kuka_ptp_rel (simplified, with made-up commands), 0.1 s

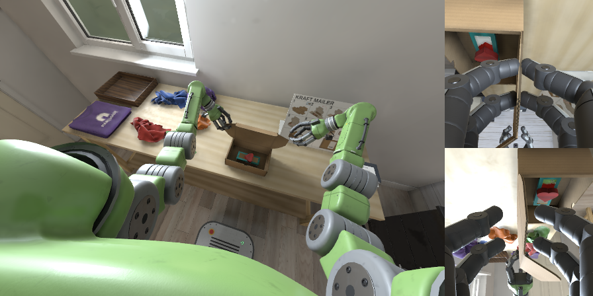R joints 15 36 35 24 87 -132 -140, 641 -192 1020, -1 62 -78, -100 -1 1, 29, tips 18 -22 146, 18 23 146, -18 22 146, -18 -23 146. L joints 12 35 23 38 84 -128 -140, 641 157 978, 0 -61 -79, 100 0 0, 0, tips 19 7 142, 18 -5 142, -18 -6 143, -18 6 143. Torso joints 789. Base. Head 17 57. Camera 105 20 1622, 51 16 -84, 30 -95 0

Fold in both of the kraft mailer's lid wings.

R: PTP_REL {A1 -0.03, A2 0.24, A3 -0.31, A4 -0.05, A5 -0.12, A6 0.15, A7 -0.14}
R: GRIP(28.9)
L: PTP_REL {A1 -0.02, A2 0.23, A3 -0.22, A4 -0.15, A5 -0.12, A6 0.15, A7 -0.15}
